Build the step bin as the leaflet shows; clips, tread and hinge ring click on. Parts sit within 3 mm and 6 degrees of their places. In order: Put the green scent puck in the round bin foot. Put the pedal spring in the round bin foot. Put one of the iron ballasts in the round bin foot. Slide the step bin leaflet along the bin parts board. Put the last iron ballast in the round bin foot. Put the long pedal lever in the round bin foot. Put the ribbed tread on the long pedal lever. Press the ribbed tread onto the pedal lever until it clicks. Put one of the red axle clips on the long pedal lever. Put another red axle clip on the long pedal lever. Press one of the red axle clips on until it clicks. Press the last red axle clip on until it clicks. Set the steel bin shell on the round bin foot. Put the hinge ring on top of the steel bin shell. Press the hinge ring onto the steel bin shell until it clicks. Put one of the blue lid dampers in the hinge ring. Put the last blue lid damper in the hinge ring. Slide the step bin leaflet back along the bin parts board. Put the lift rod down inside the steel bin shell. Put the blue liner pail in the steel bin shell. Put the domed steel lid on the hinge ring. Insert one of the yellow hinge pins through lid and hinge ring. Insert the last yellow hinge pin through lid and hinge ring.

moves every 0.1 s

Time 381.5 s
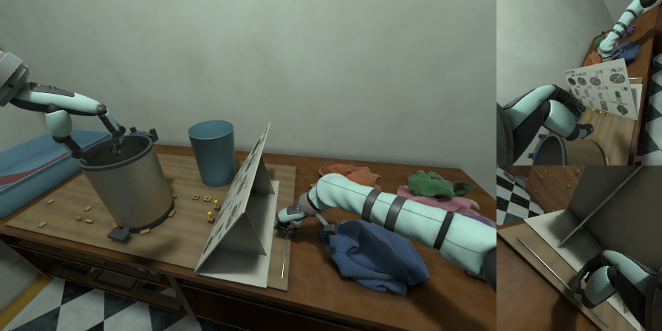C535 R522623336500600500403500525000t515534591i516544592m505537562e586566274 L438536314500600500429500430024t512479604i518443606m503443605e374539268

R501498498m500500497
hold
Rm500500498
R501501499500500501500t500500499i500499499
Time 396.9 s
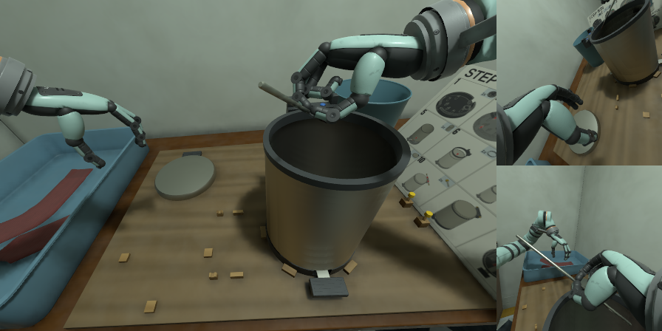C541 R514524299434569469436470571000t514532590i516544592m506538552e605540256 L446542311509600499435505424049t512489604i520428606m505428605e374544266

R510482520490508512500 L545509519500494493500t500486500i500511500m500512500e514490522
R509482520490509513500 L548502517500495492500t500488500i500511500m500512500e521494531
R509483520490509513500 L549498516500495492500t500495500i500512500m500512500e529503540
R509483521490509512500 L550494516500495492500t500498500i500506500m500506500e535507543
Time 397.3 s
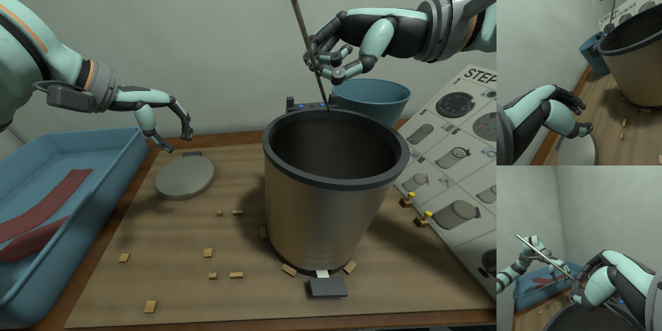C541 R517517307420552469450471581000t514532590i516544592m506538552e605542257 L464543318518598498442509419024t512477605i520440606m505440606e382541279

R509483522489509512500 L550492515500495493500t500498500i500507500m500506500e540507542
R508483522489509513500 L549489515500495493500t500496499i499503499m500502499
R508483521490509513500 L548485514500496494500t500501500i500503500m500502500
R508483520490509512500 L547480514500496495500t500498499i500503499m500502499
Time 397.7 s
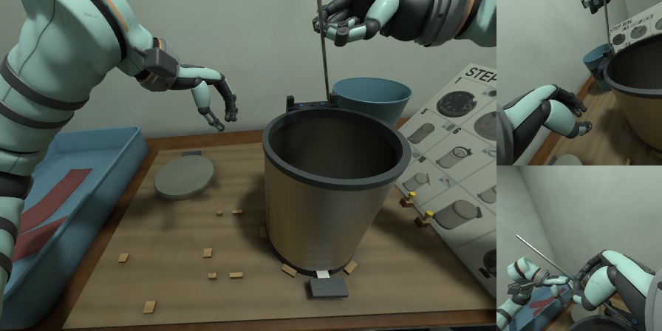C541 R520508319407528474468479592000t514532590i516544592m506538552e603542257 L488538326528596498449513415017t513476604i520446605m505445605e400540294

R507483520490509512500 L544475513500496495500t501489497i499507498m500507498
R506484521490509513500 L539472511t500499500i500501500m500501500
R506486520490509513500 L531477509501498497500t501492498i499504499m500504499
R506487519490509512500 L521491506501498497500t500505502i501497501m500497501
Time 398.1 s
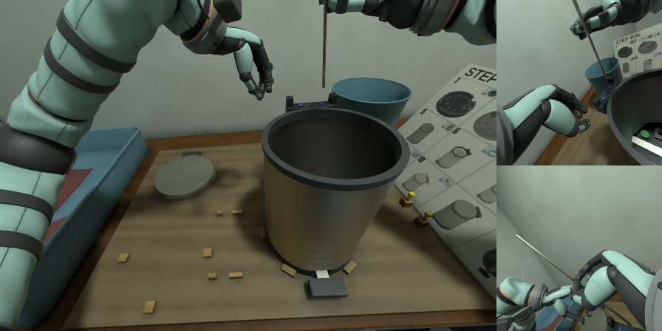C541 R523501329401506484484489598000t514532590i516544592m506538552e602541259 L504529331532595500453515413007t513470603i519450604m505449604e417534302

R504492516490509512500 L511501503501498497500
R502502511490508511500 L503502501
R501510506491507510500 L500500499500500499500
R500513501493506508500 Li500499500
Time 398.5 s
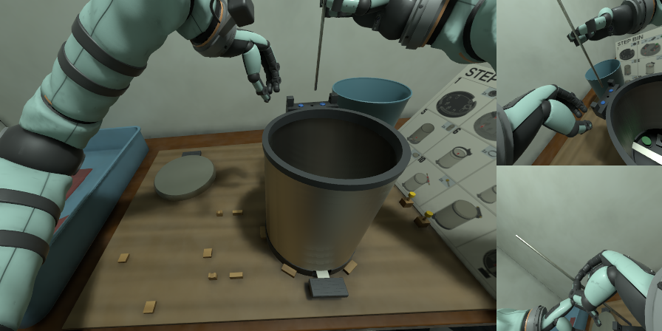C541 R524502335401488496496502600000t514532590i516544592m506538552e603541257 L506530332534594500454516413015t513474605i520447605m505447605e420535303

R500511498496504505500
R500505497498502502500
hold
hold
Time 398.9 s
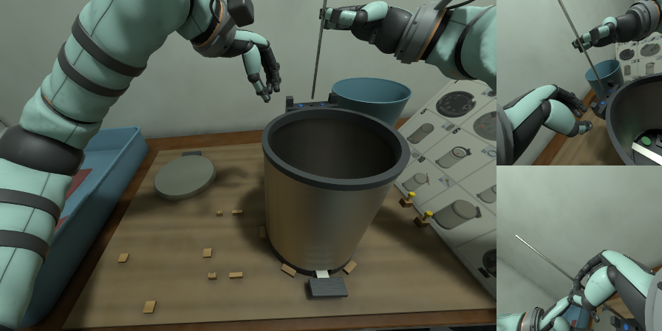C541 R524505334401485499499505600000t514532590i516544592m506538552e606541255 L506530332534594500454516413015t513474605i520446605m505446605e420535303

R499499499
hold
hold
R498498498
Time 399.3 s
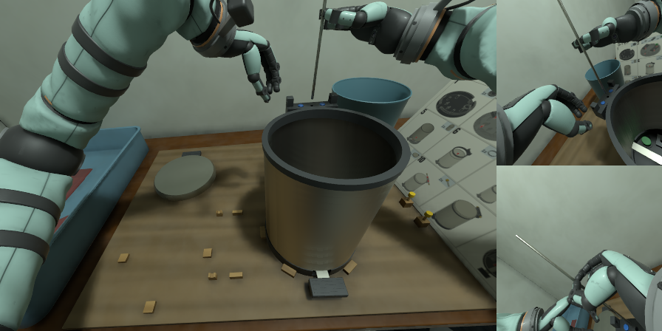C541 R524505335401485499499505600000t514532590i516544592m506538552e606541255 L506530332534594500454516413015t513474605i520446605m505446605e420535303

hold
hold
hold
R501502499
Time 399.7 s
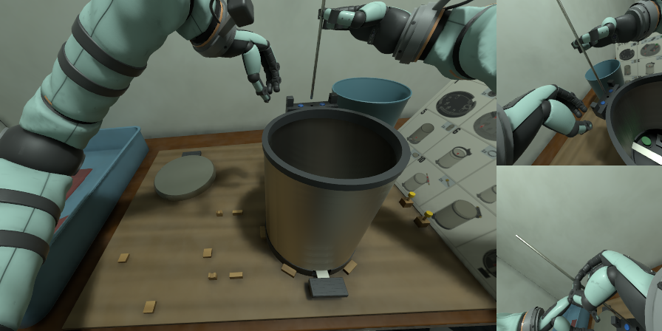C541 R524505334401485499499505600000t514532590i516544592m506538552e605541255 L506530332534594500454516413015t513474605i520446605m505446605e420535303

R501506498
R501504498
hold
hold
hold
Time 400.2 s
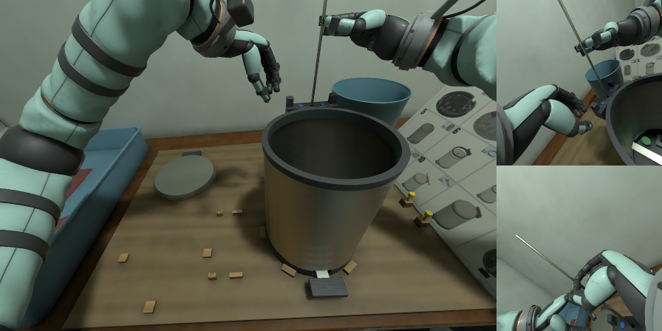C541 R525507334401485499499505600000t514532590i516544592m506538552e606542255 L506530332534594500454516413015t513474605i520446605m505446605e420535303

R499501498
R499503498
R500503499
R500503499
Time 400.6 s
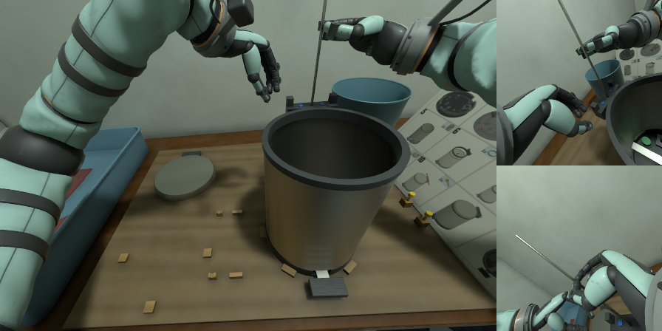C541 R525508334401485499499505600000t514532590i516544592m506538552e606543255 L506530332534594500454516413015t513474605i520446605m505446605e420535303

hold
R499499498
hold
hold
R500510497
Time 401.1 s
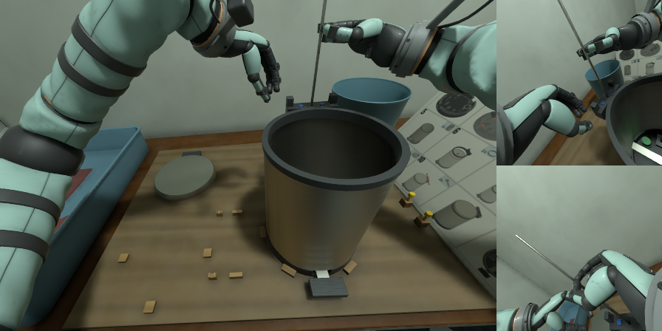C541 R524509334401485499499505600000t514532590i516544592m506538552e606544255 L506530332534594500454516413015t513474605i520446605m505446605e420535303

R500522496
R500519497501499496500
R500512498501499492500
R500508498501500490500
